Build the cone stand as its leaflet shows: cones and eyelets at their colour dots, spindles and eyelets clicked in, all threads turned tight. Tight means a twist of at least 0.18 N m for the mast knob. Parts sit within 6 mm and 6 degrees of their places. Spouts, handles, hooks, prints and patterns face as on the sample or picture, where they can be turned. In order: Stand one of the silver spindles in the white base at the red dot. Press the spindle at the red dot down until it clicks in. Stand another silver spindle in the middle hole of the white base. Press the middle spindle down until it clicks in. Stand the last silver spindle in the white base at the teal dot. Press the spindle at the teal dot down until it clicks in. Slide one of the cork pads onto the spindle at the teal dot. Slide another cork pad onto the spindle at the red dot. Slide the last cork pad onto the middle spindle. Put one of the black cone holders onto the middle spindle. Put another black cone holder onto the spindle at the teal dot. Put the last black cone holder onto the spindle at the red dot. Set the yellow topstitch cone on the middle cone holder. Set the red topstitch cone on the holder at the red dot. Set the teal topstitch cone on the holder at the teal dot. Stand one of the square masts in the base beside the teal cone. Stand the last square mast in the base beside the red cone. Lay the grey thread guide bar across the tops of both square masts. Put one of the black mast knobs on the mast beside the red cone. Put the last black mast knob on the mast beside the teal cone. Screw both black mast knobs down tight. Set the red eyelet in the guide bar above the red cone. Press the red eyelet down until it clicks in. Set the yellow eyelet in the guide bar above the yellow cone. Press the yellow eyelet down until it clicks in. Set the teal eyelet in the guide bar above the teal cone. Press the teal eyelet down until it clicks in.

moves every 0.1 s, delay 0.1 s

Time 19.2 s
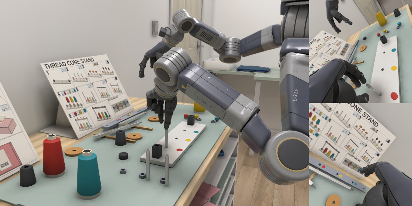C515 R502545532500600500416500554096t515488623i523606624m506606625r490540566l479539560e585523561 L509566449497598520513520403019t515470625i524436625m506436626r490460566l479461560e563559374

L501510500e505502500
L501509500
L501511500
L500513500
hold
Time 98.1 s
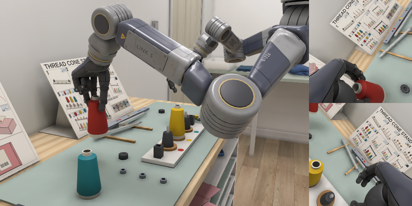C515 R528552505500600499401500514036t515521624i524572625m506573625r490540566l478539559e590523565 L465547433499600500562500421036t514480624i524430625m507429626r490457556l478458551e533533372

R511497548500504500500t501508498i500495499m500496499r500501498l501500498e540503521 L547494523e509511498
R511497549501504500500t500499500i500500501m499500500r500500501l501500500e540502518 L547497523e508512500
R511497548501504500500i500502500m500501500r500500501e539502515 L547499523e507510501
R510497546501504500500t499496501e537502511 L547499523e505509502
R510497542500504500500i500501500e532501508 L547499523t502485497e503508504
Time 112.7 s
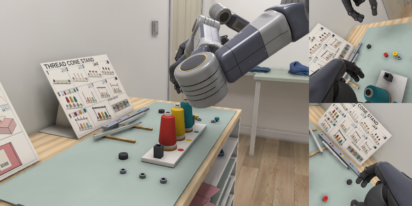C515 R537538544500600500403500525035t515522624i524572626m506572625r490540566l479539559e625513578 L529552493502600500547500412051t515486625i524421626m507420626r490459566l479461559e525525396

hold
hold
R495506500500501500500t500495500i500505500m500505500 L500491498
R487515501500503500500t500486500i500513500m500513500 L498484496t500495500i500504500m500505500
R477525503500504500500t500479500i500520500m500521500 L488483490t500489500i500505500m500506500
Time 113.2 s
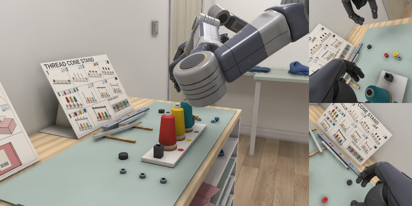C515 R535540544500600500404500526041t515519624i524575626m506575625r490540566l479539559e624514578 L529550492502600500547500412050t515486625i524421626m507421626r490460566l479461559e524525396

R470532504500505500500t500480500i500519500m500519500 L478487483t500495500i500506500m500506500
R467536505500505500500e480511490 L469492476t500496500i500506500m500506500e506494475
R467536505500505501500e479510490 L464495472t500500499i500501500m500501500e509495472
R467537505500506501500e478511487 L463496471t501494499i499502500m500503499r500500499e510496474
R467537505500506501500e476511485 L464496472t500497500i500502500r500499500e509497479
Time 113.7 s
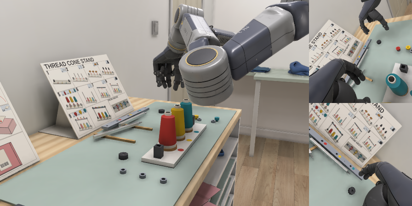C515 R518558547501600499406501535085t515497624i524597626m506596625r490540566l479539559e614520573 L513545482502600500547499412035t515478624i524428626m506428626r490460566l479461559e526521386

R467536505501506501500e475509484 L465496473t500498500i500503499m500503499e508497483
R470534505501505501500e476508484 L468496476t500493499i500506499m500505499r500500498l500500498e506497487
R480527503500503501500e485507488 L476497481t500501500i500501500m500500501r500501500l500500501e504497491
R492519501500502501500 L485498487t500502501r500500501e502498495
R499510501 L494499494e500499498
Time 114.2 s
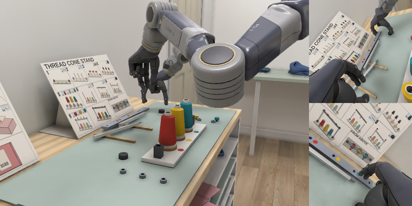C515 R504575550501600500410501543085t515496624i524597626m506596625r490540566l479539559e603524566 L497543470502600500547499412024t515472624i524433625m506433625r490460565l479461558e529520377

L500499499t500501500i500499500
hold
Lm500500499
hold
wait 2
L502500501
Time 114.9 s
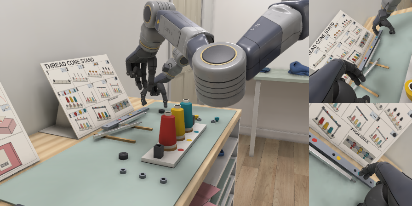C515 R503578550500600500410500544085t515496624i524597626m506596625r490540566l479539559e602526565 L495543469502600500547499412029t515475624i524431625m506431625r490460566l479461560e529519377

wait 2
L501499500
hold
R501503500
R501510501
R501514502
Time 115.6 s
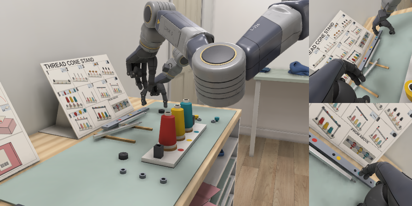C515 R503579550500600500410500544085t515496624i524597626m506596625r490540566l479539559e602526565 L495543469502600500547499412029t515475624i524431625m506431625r490460566l479461560e529519377

R501513502
R501512501
R501511499
R503508498
R507503497
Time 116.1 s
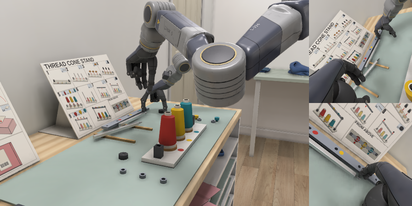C515 R503585551500600500410500544085t515496624i524597626m506596625r490540566l479539559e603529563 L495543469502600500547499412029t515475624i524431625m506431625r490460566l479461560e529519377

R511500496
R513500495e507501503
R512500495
R511499496
R509495496
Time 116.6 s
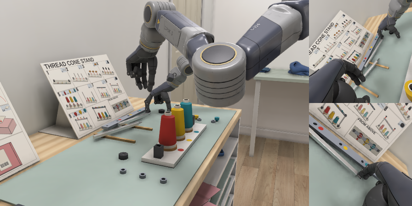C515 R508587549500600500410500544085t515496624i524597626m506596625r490540566l479539559e607530564 L495543469502600500547499412029t515475624i524431625m506431625r490460566l479461560e529519377

R505486498
R501480500
R499480501
R500486500
R500493500
